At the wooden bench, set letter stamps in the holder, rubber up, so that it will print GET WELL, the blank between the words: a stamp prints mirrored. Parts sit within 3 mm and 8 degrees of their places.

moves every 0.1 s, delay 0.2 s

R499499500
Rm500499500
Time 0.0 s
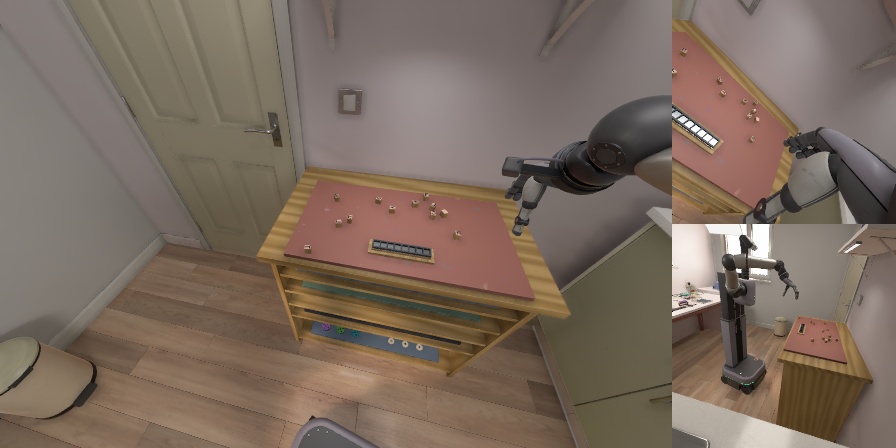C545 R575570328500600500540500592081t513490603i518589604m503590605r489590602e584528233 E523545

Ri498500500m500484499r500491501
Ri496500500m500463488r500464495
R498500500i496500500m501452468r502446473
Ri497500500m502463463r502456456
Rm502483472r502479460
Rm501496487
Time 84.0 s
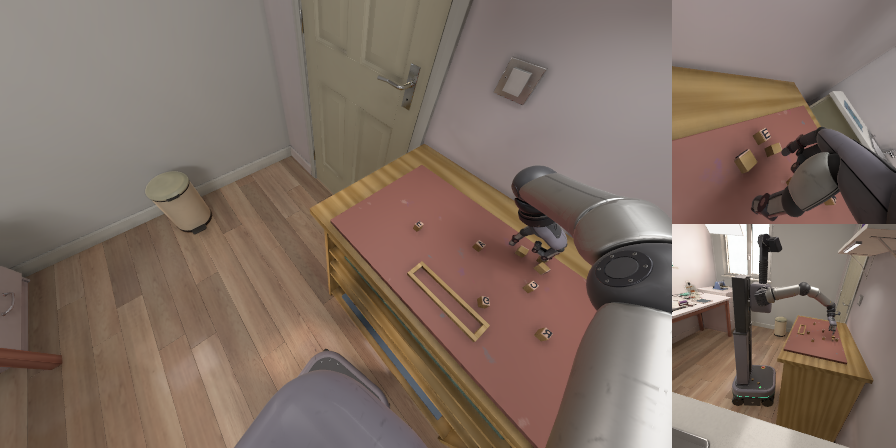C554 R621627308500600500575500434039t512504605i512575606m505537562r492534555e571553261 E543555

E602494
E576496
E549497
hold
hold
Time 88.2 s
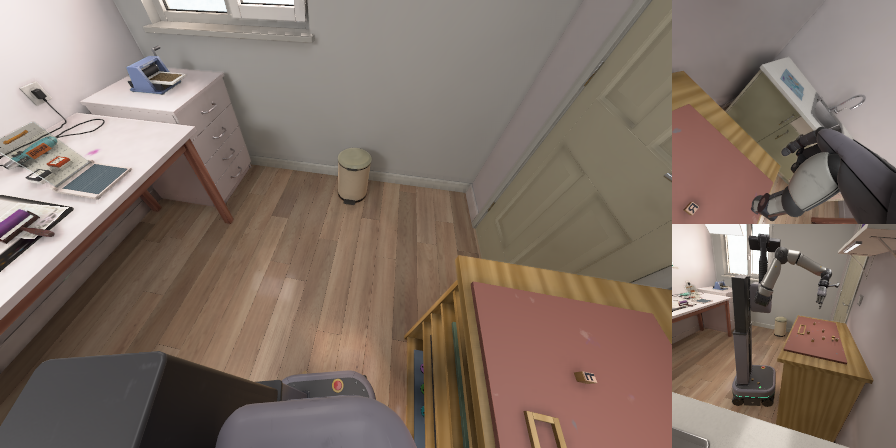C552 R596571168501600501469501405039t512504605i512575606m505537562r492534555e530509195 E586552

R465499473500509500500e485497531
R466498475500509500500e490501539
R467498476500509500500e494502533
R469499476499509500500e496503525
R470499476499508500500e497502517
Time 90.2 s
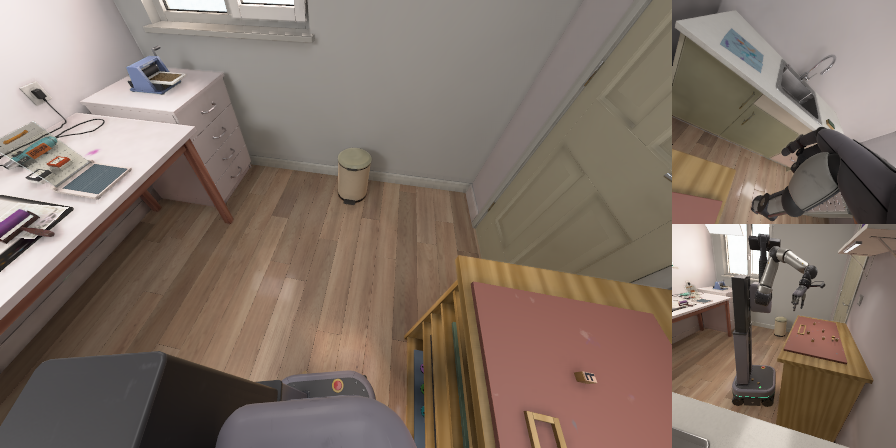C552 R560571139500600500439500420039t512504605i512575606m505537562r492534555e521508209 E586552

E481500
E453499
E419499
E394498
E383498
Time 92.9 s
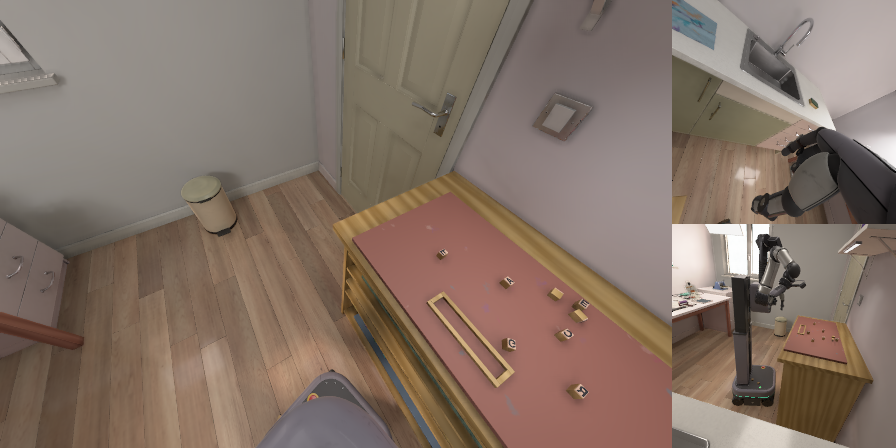C551 R593571171500600501480501402039t512504605i512575606m505537562r492534555e532508230 E545551

R471499431499516500500e549508490
R471498430499516500500e545505476
R470498429499517500500e539503462
R470499429499517500500e537505455
R470500429499517501500e534507449
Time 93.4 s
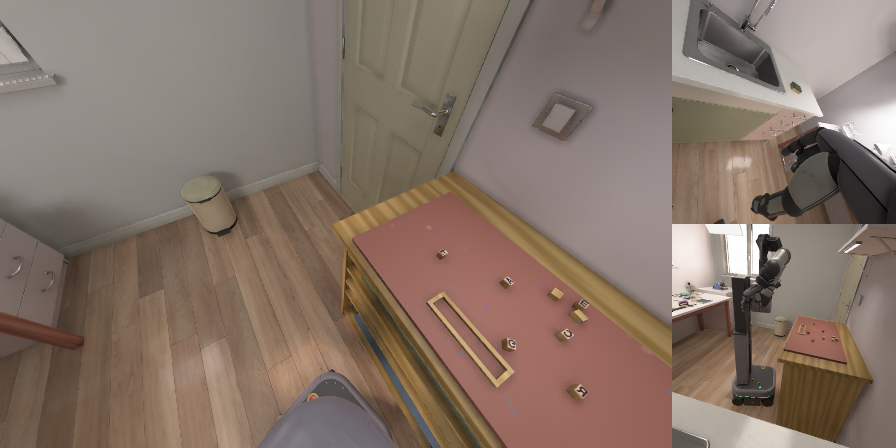C551 R581571143500600502458502409039t512504605i512575606m505537562r492534555e548511228 E545551

R471500431498516501500e534512447
R472500433499516501500e532517444
R473500435499515500500e529521443
R474500438499515500500e525525442
R476500442499514500500e517526443
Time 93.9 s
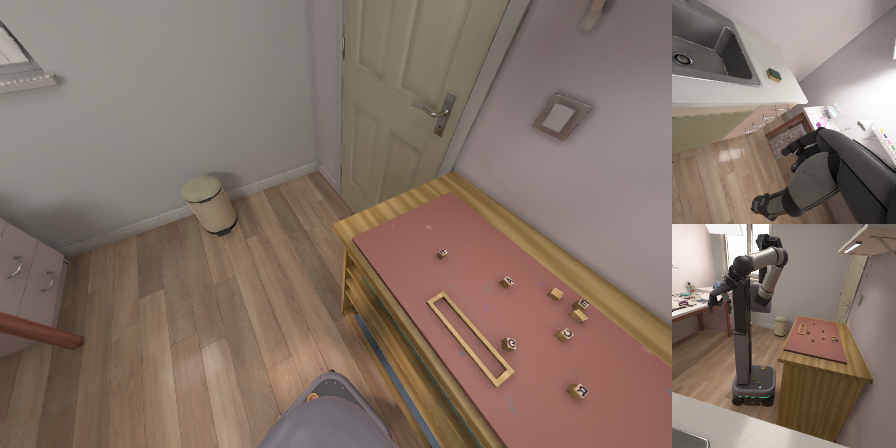C551 R569571113500600501437501423039t512504605i512575606m505537562r492534555e562514207 E545551

R477501446499513501500e513529444
R479506451499512501500e508530447
R481514455499511500500e507533450
R484522462499509500500e505534456
R487527468499507500500e505535462
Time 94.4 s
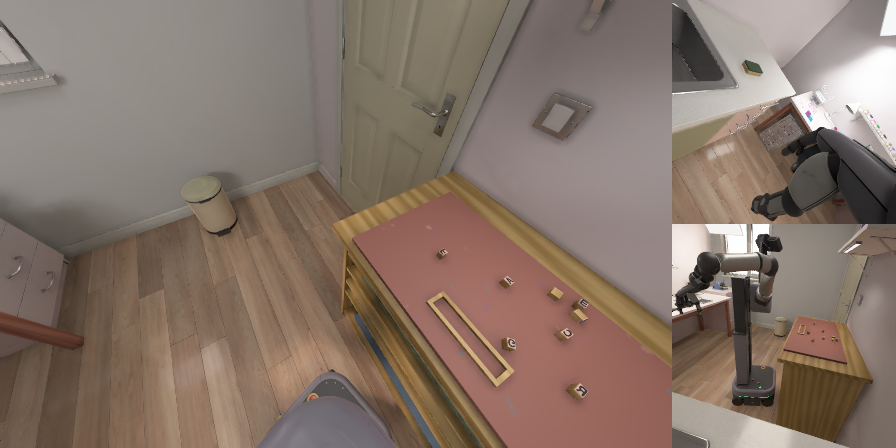C551 R559572089500600501423501437039t512504605i512575606m505537562r492534555e569525183 E545551

R490526476499505500500e503530471
R493521483499504500500e503524479
R496513492
hold
hold
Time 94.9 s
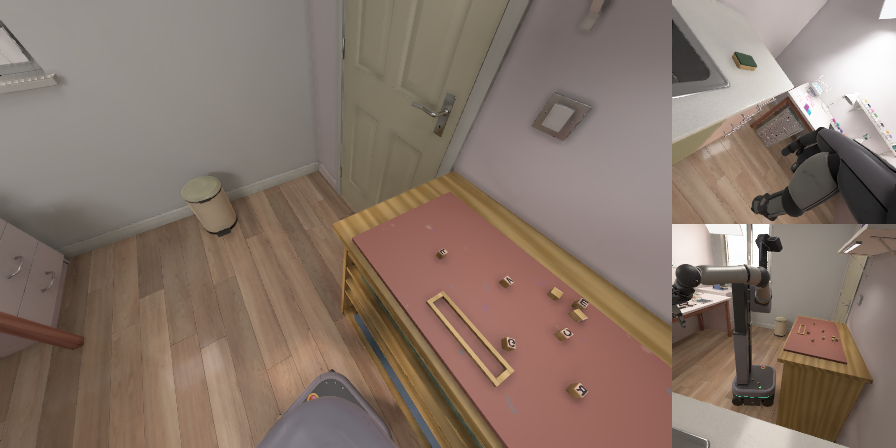C551 R554582077500600501417500444039t512504605i512575606m505537562r492534555e571537168 E545551

hold
R500499501
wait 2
R501500503501500500500
R503500505501499501500
R506502507503499501500
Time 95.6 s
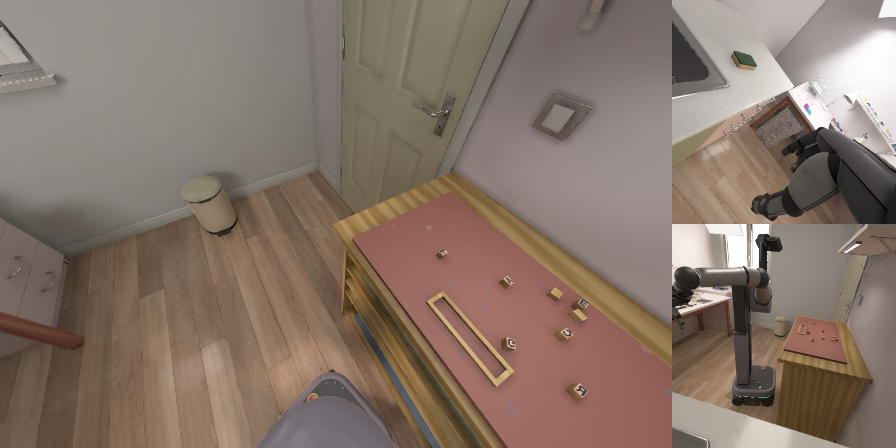C551 R554584076500600500417500445039t512504605i512575606m505537562r492534555e571539166 E545551

R509502509504498502500
R512504512505497502500e501498503
R516504514506496502500e501496504
R519504517507495503500e501495506
R522504520508495504500e502496506
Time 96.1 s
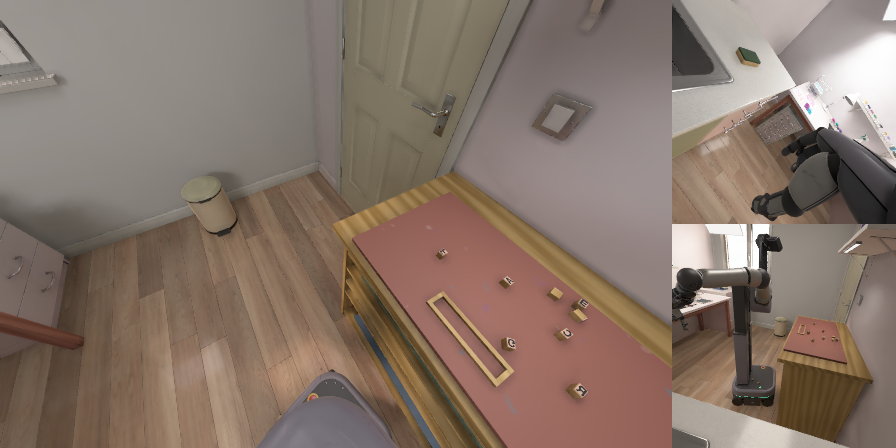C551 R557585079498600504418501443039t512504605i512575606m505537562r492534555e572539167 E545551

R525505523509494505500e503496508
R528504526510492506500e504496509
R530503529510491507500e505495511
R532501532510490508500e505495512
R535499535510489509500e505495514
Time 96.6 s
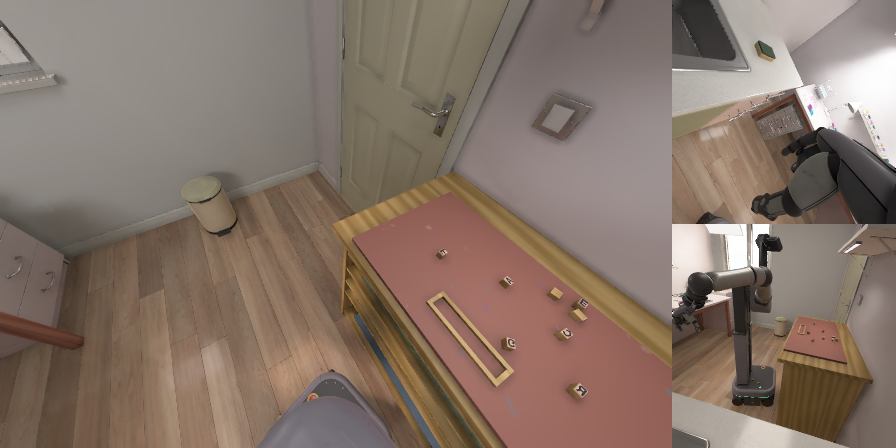C551 R566587087491598516423503437039t512504605i512575606m505537562r492534555e573537171 E545551

R537498538510488510500e506495515
R539496541509487512500e506495516
R540494544508485513500e507494518
R541491547507484514500e507495520
R543492551507484514500e507495520
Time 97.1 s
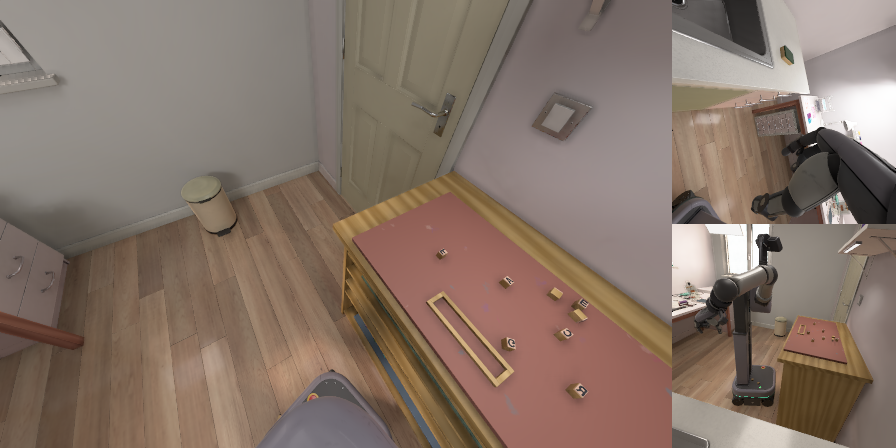C551 R580587102474593527434503425039t512504605i512575606m505537562r492534555e576534177 E545551

R546503563512487509500e506497517
R549524585526496498500e502498507
R548539602542508487500
R545537611553517482500
R542522612560522482500
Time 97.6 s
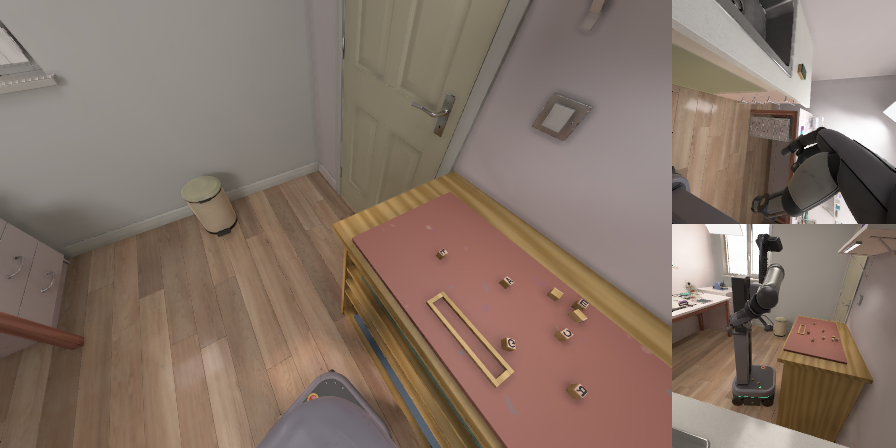C551 R599588126455583534449508414039t512504605i512575606m505537562r492534555e578532185 E545551

R541504610563523485500e494511475
R541492608565525491500e499518474
R541490605566527500500e505528474
R540496605566528511500
R534504600557521516500
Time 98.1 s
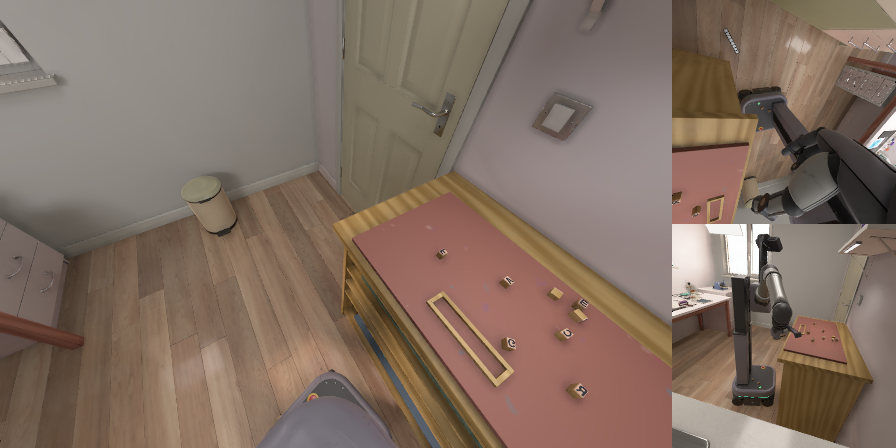C551 R619595174489534593441573466039t512504605i512575606m505537562r492534555e576534177 E545551

R521509592538507508500
R507511582517492490500
R496512574502481473500e512513510
R490513567496476462500e511507513
R490513562495474457500e510504515
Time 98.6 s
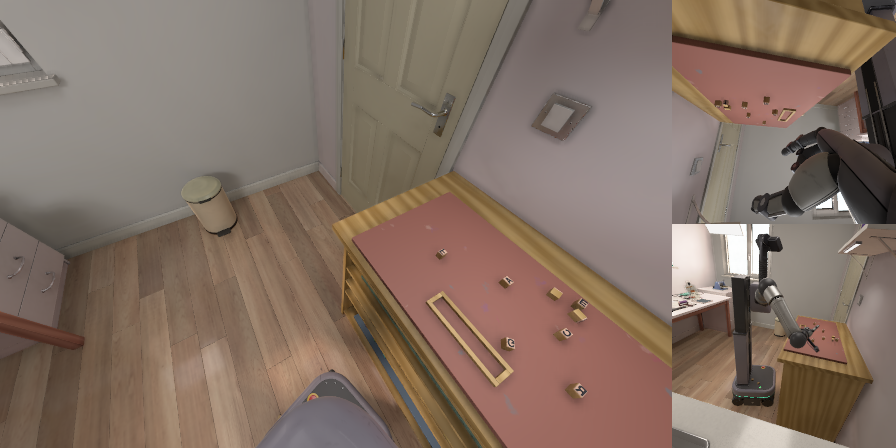C551 R631594214507466594433568529039t512504605i512575606m505537562r492534555e581549171 E545551

R491512558496473454500e511503516
R493509556499472451500e510502516
R495505554501472450500e509502515
R498500552504472449500e508503514
R501496550506472449500e507503513
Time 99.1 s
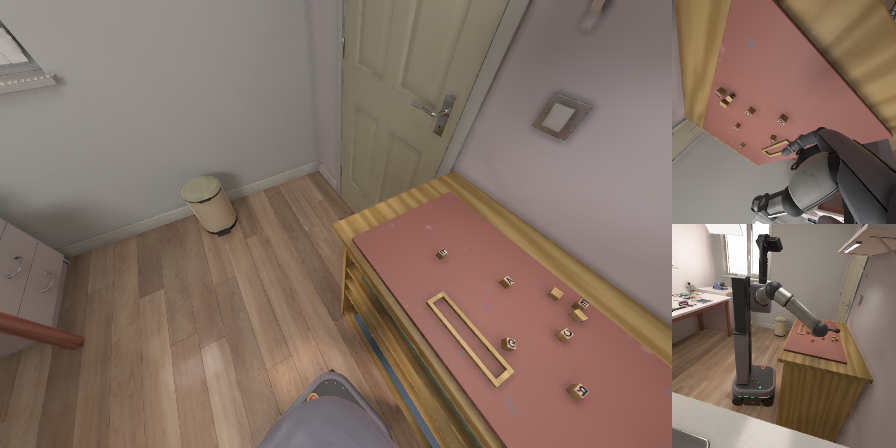C551 R626600240454483587478597507039t512504605i512575606m505537562r492534555e586551177 E545551

R501492549508472450500e507504512
R496489545509470453500e506506509
R484490538508468458500e504509503
R469494527505465465500e503512498
R459498517501465471500e502515493
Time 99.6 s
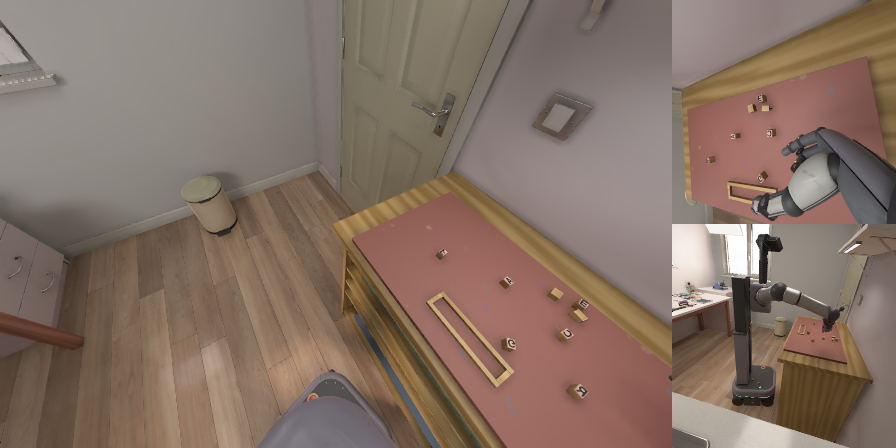C551 R625601260424524561544587521039t512504605i512575606m505537562r492534555e589552183 E545551

R456500508498467475500e502517491
R461500502497470476500e501518490
R468499498497474475500e500516490
R476496496498477474500e499515490
R483492495499481473500e498513490
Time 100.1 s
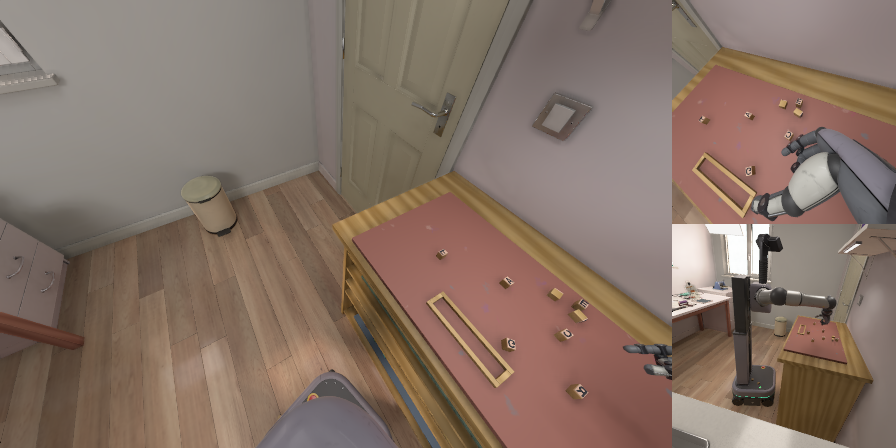C551 R610601266421558522560563550039t512504605i512575606m505537562r492534555e590558181 E545551

R489490494499484473500e497512489
R493487494500487473500e497511490
R497486494500489473500e497509491
R500484493500492474500e496507490
R503484493500494476500e496507490
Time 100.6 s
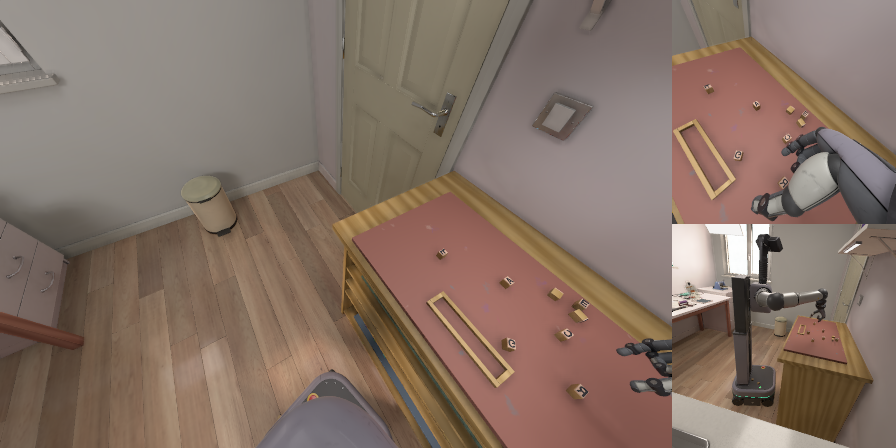C551 R603599264446584501564540566039t512504605i512575606m505537562r492534555e589563177 E545551

R506484493501496477500e496507491
R508484493501498479500e496505492
R509486494501500481500e496504492
R509487495501501484500e497505493
R509489495501502487500
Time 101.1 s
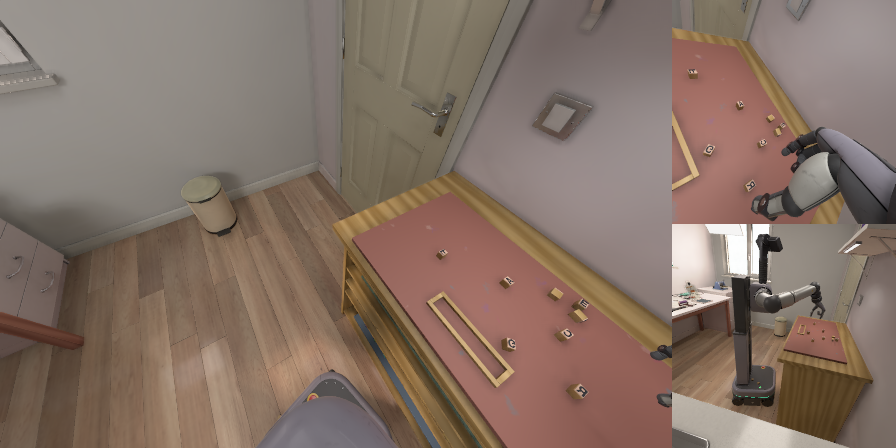C551 R606593260479598498568516572039t512504605i512575606m505537562r492534555e588566173 E545551

R508491496501502490500
R505494497501501493500
R503496499501501495500
hold
hold
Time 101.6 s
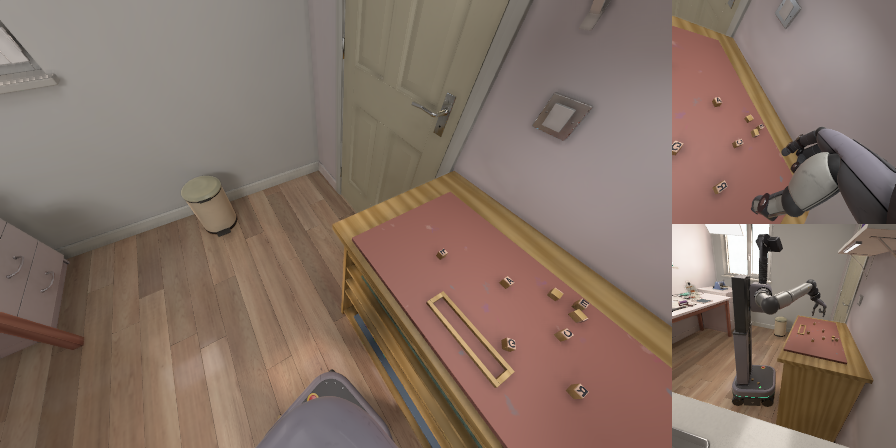C551 R611589258498600500571502571039t512504605i512575606m505537562r492534555e586568170 E545551

hold
hold
B497492500
B492478500
B487465500
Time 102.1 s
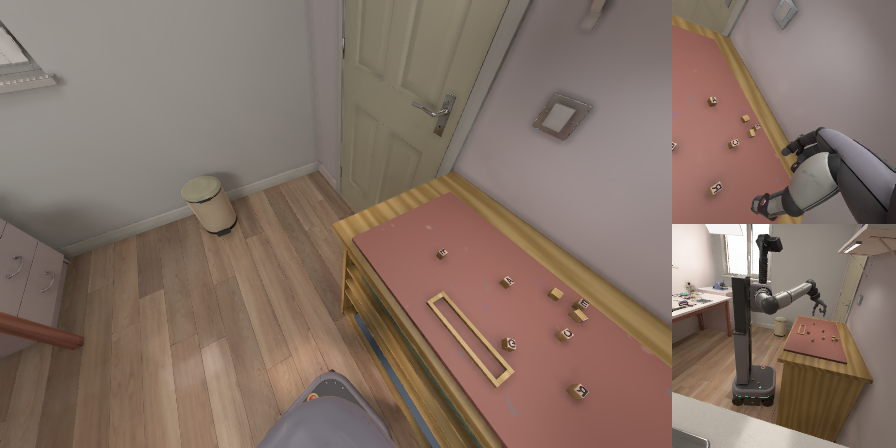C551 R611588258500600500571500570039t512504605i512575606m505537562r492534555e586568170 E545551

B484459500
B485462500
B490474500
B496490500
B495500500
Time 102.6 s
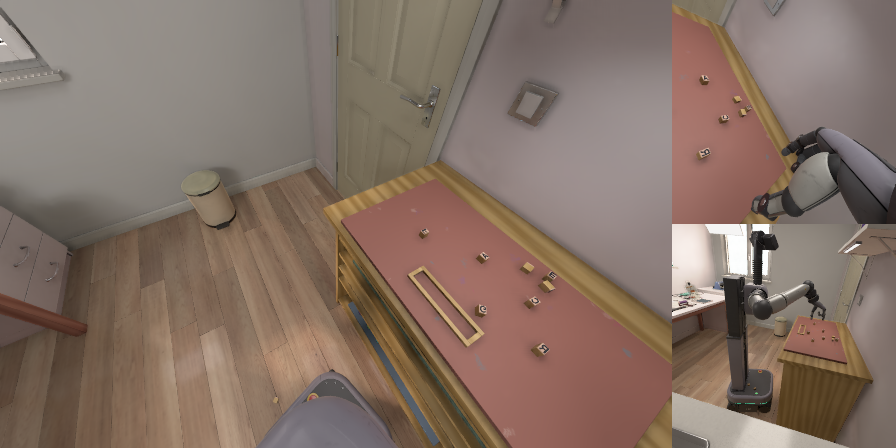C551 R611589258500600501571500570039t512504605i512575606m505537562r492534555e585568173 E545551

B487502500
B477500500
B468498499
B460498499
B453498500
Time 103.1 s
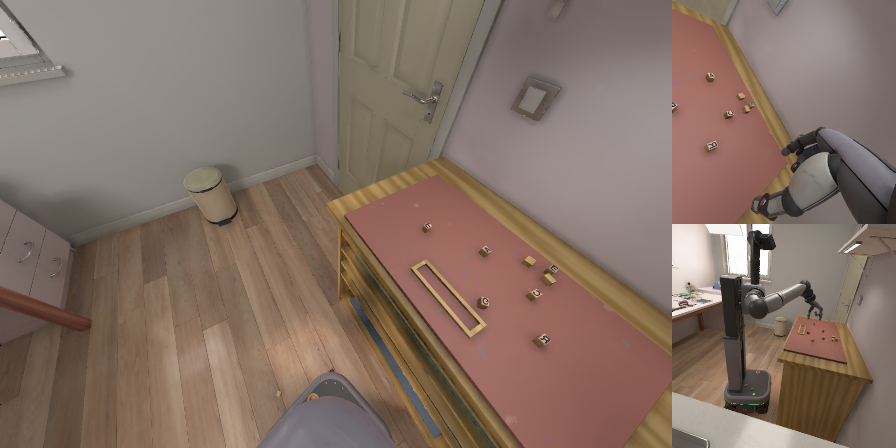C551 R611588258500600500571500570039t512504605i512575606m505537562r492534555e587568170 E545551

B447497501
B442497500
B437497500
B434497500
B432497500
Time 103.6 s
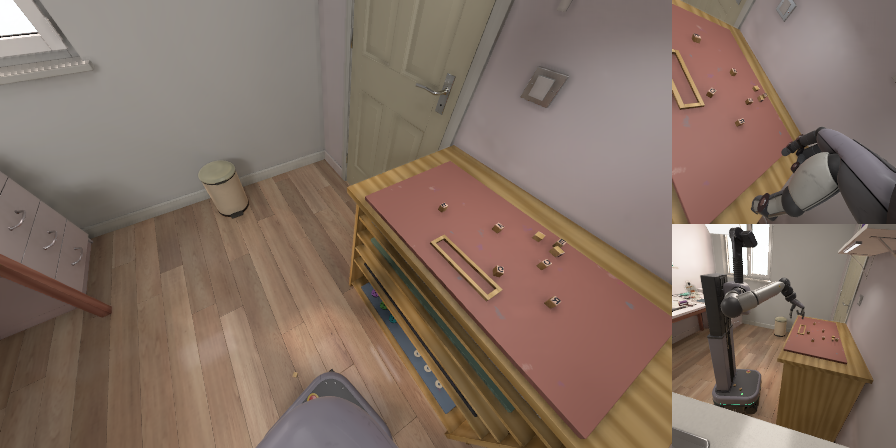C551 R611588258500600500571500570039t512504605i512575606m505537562r492534555e588568172 E545551

B432497500
B432497500
B434497500
B437497500
B441498500
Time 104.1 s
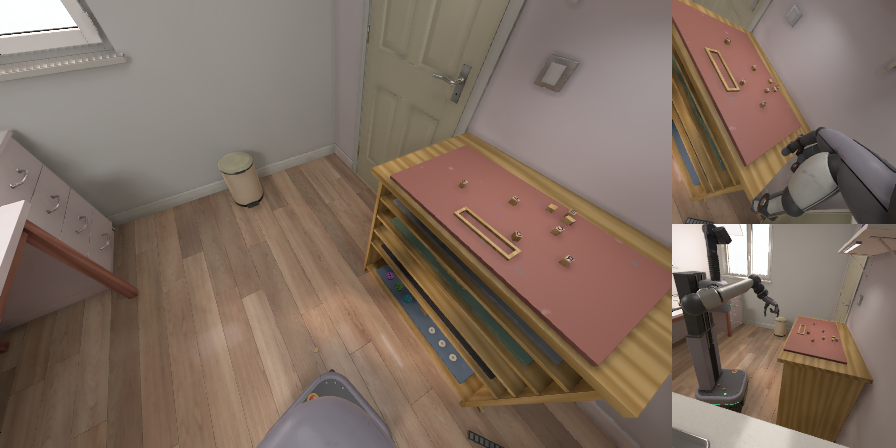C551 R611588258500600500571500570039t512504605i512575606m505537562r492534555e589568173 E545551

B447498500
B453498500
B460498500
B467498500
B476499500
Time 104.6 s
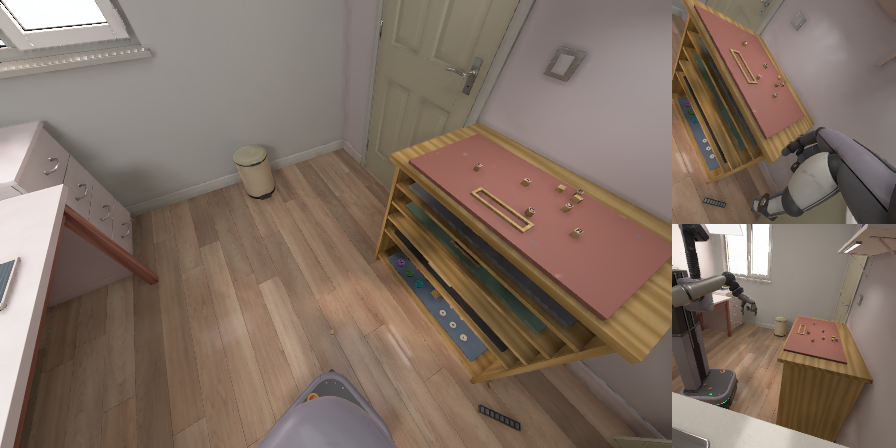C551 R611588258500600500571500570039t512504605i512575606m505537562r492534555e588568172 E545551

B485500500
B493500500
hold
hold
hold
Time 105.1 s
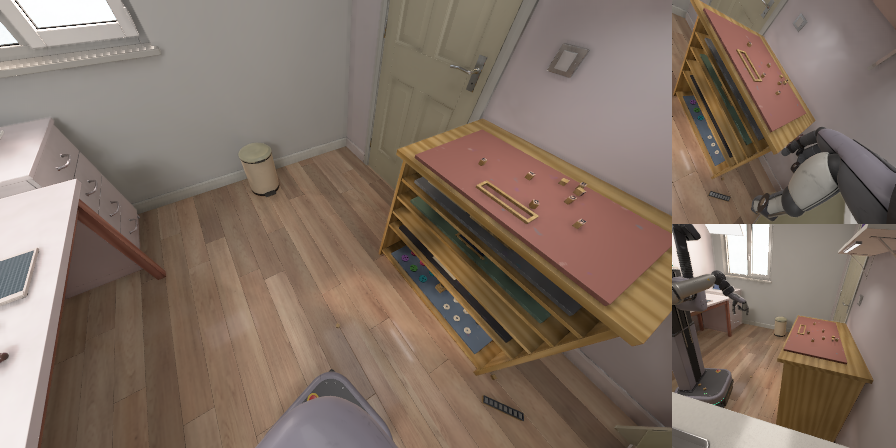C551 R612588258500600500571500570039t512504605i512575606m505537562r492534555e587568170 E545551

hold
hold
E493499
E471493
E439485
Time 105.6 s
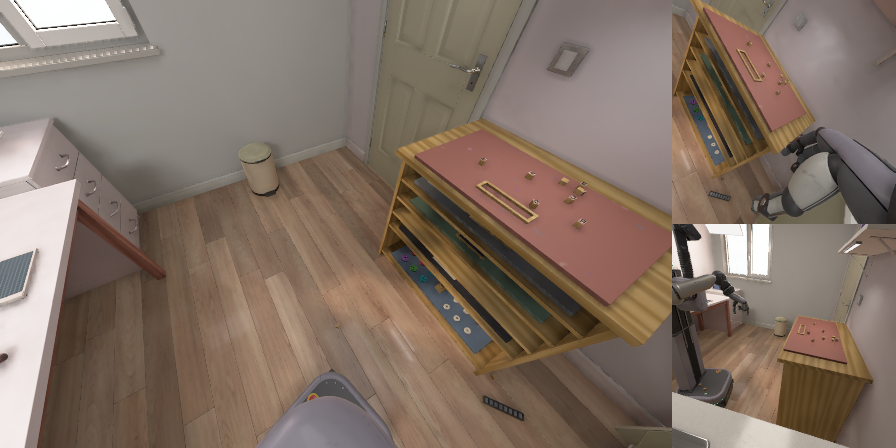C551 R611588258500600500571500570039t512504605i512575606m505537562r492534555e586568170 E545551

E406477
E384471
E377469
E388472
E415479
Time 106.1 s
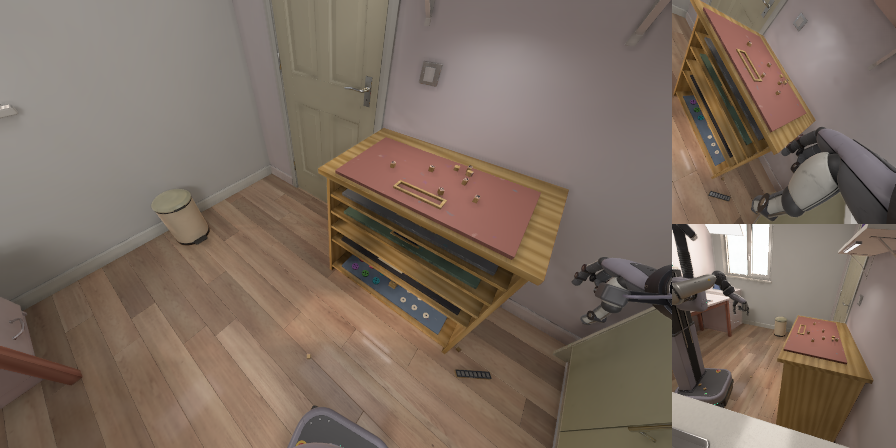C545 R591590301500600500537500593039t512504605i512575606m505537562r492534555e604570211 E521545

E450488
hold
hold
hold
hold
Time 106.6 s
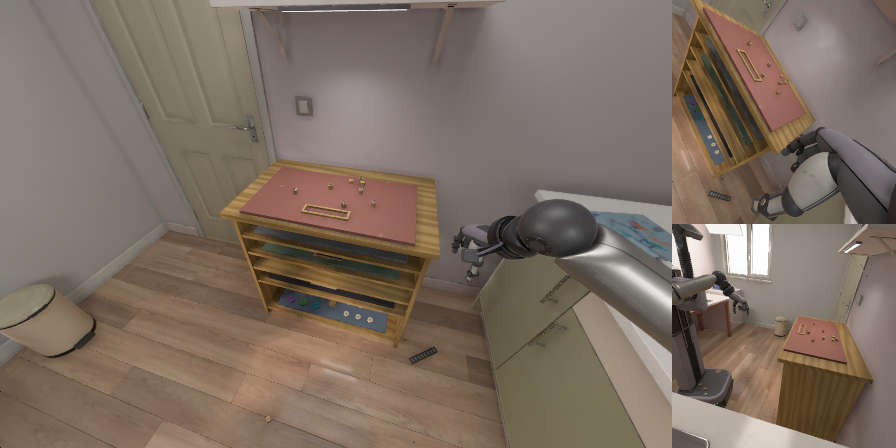C540 R560592330500600500501500600039t512504605i512575606m505537562r492534555e604571249 E500540

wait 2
B501500501
B503502508
B506505520
B509509532
B512512543
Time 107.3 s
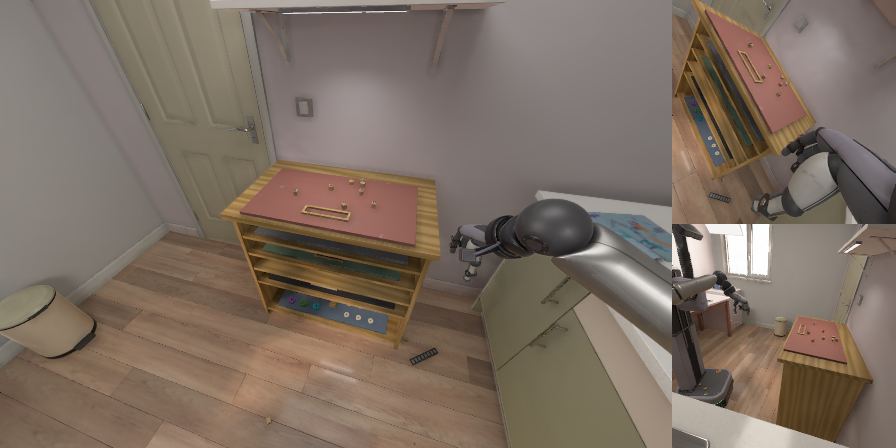C540 R559592330500600500501500600039t512504605i512575606m505537562r492534555e604571249 E500540

B515515553
B518517562
B519519568
B520520572
B521521575
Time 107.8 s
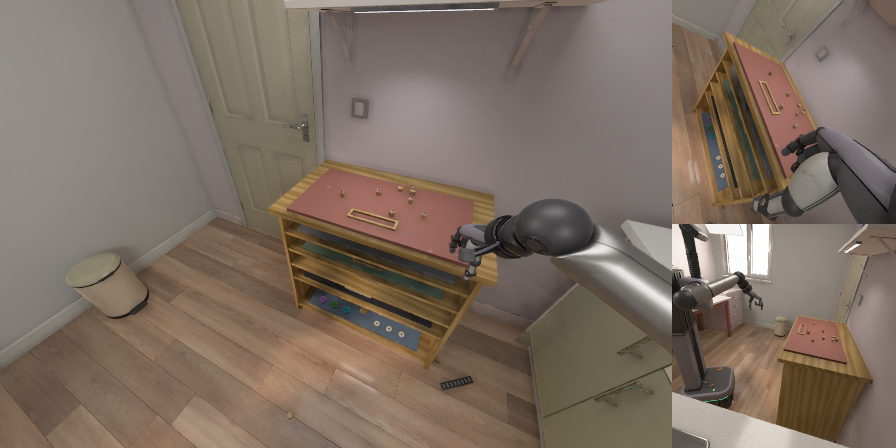C540 R559592330500600500501500600039t512504605i512575606m505537562r492534555e605571246 E500540

B521521575
B520521573
B519519570
B518517564
B516515556
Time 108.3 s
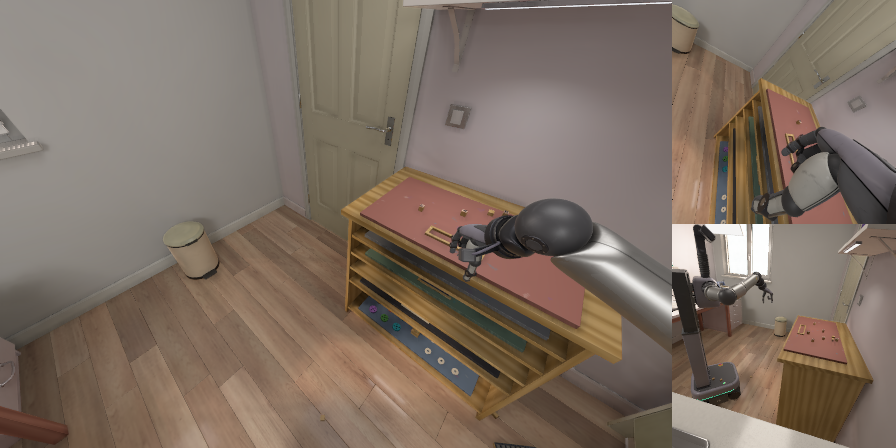C540 R559592330500600500501500600039t512504605i512575606m505537562r492534555e606571245 E500540

B513513547
B510510537
B507507525
B503503512
hold
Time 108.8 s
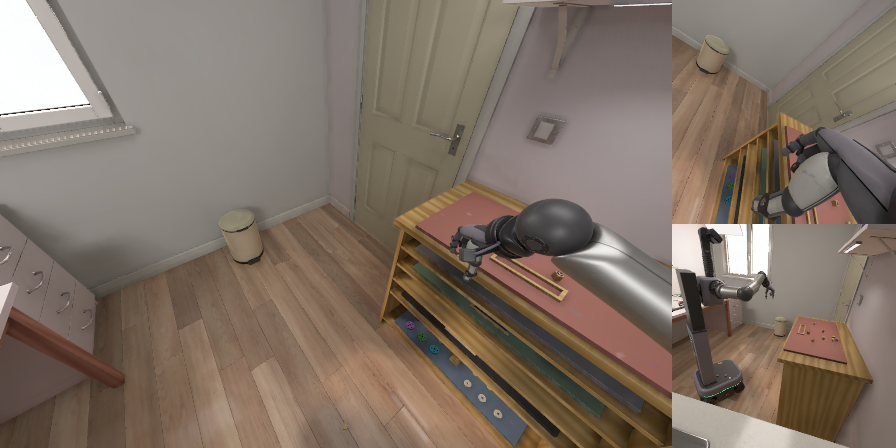C540 R560592330500600500501500600039t512504605i512575606m505537562r492534555e605571248 E500540

hold
hold
hold
hold
hold
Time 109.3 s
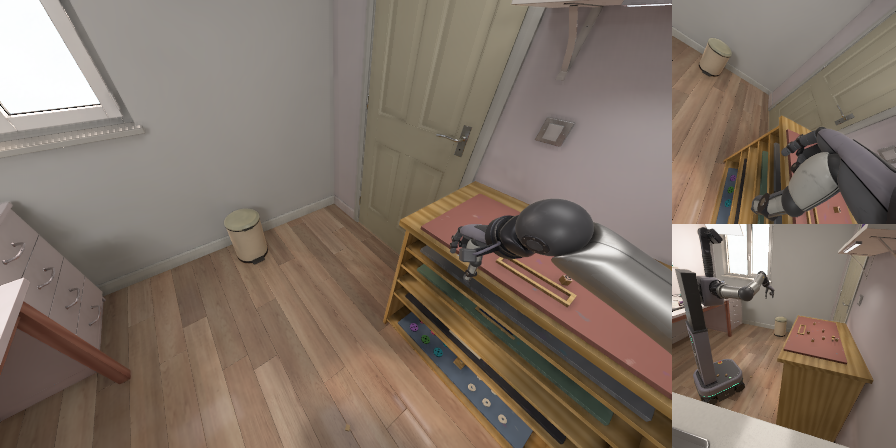C540 R559592330500600500501500600039t512504605i512575606m505537562r492534555e604571250 E500540

hold
hold
R499502500
R499506500e500506500
R499511500e500512500
R499515500e500518500
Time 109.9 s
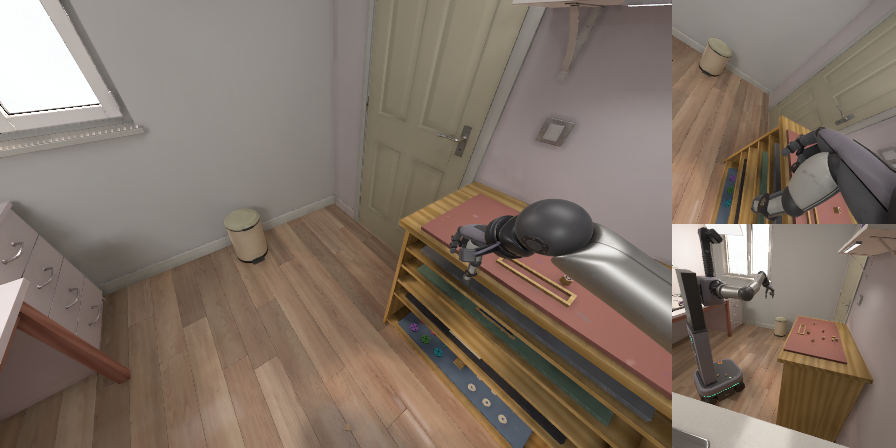C540 R559592330500600500501500600039t512504605i512575606m505537562r492534555e604571250 E500540

R499520500e500522500
R499524500e500525499
R499529500e500528499
R499533499e501530498
R499531499e501528498
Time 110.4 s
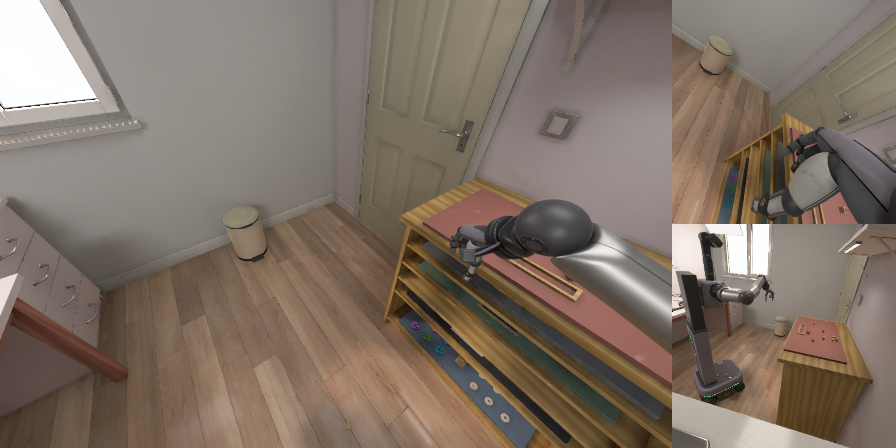C540 R559592330500600500501500600039t512504605i512575606m505537562r492534555e604571250 E500540

R499525500e500524499
R499523500e500523500
R499522500e500523500
R499521500e500523500
R499522500e500523500
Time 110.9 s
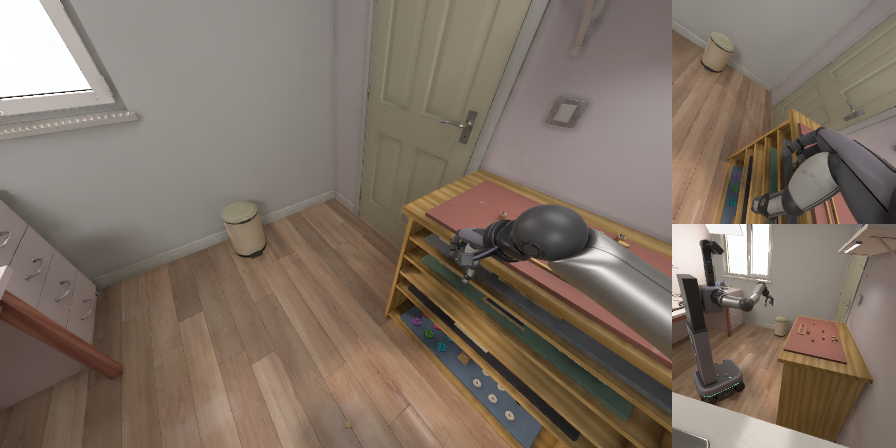C540 R559594330500600500501500600039t512504605i512575606m505537562r492534555e604572249 E500540

R499521500e500523500
R499522500e500523500
R499523500e500523499
R499524500e500524499
R499526500e500526499
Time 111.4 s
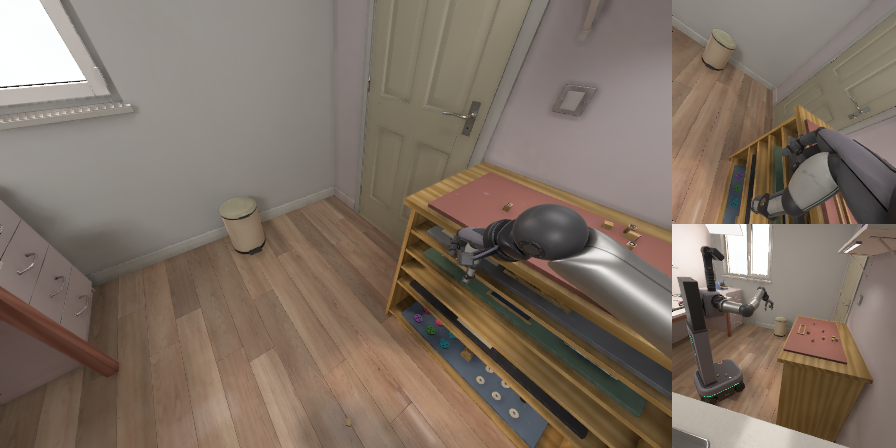C540 R559594330500600500501500600039t512504605i512575606m505537562r492534555e604572250 E500540

R499527499e500528500
R499527499e500528500
R499525500e500527500
R499526500e500527500
R499525500e500527500
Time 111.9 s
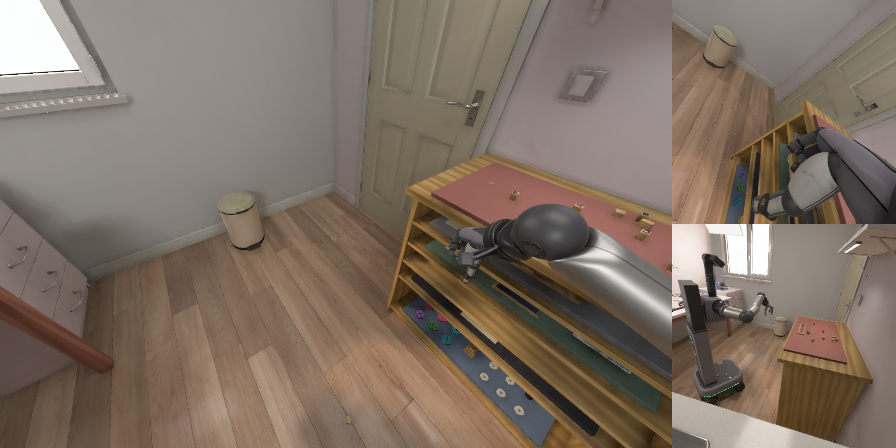C540 R559594330500600500501500600039t512504605i512575606m505537562r492534555e604572249 E500540

R499526500e500527500
R499525500e500526500
R499525500e500526499
R499525500e500527500
R499528500e500529499
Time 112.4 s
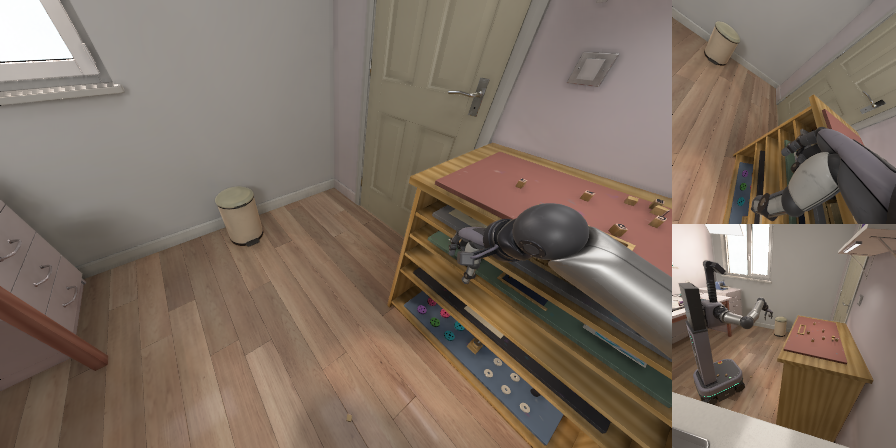C540 R559594330500600500501500600039t512504605i512575606m505537562r492534555e604572250 E500540

R499529500e500529499
R499529499e500529499
R499529499e500530499
R499529500e500530500
R499527500e500530500
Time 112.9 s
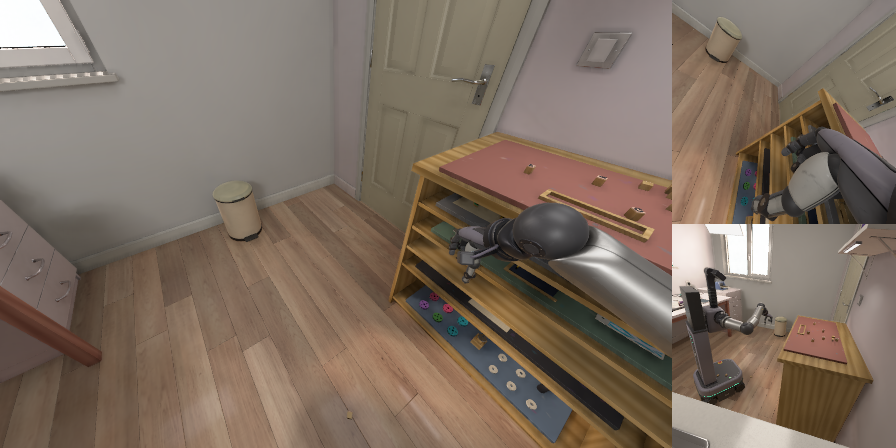C540 R559594330500600500501500600039t512504605i512575606m505537562r492534555e604572249 E500540

R499524500e500528501
R499520500e500525501
R499515500e500519501
R499509500e500512500
hold
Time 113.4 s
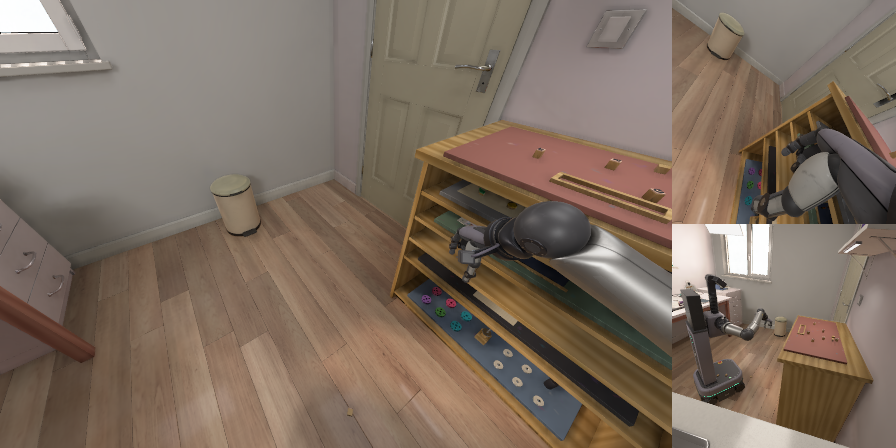C540 R559593330500600500501500600039t512504605i512575606m505537562r492534555e604572250 E500540

hold
hold
hold
R500502500
R500505500e500505499
R499509500e500509500
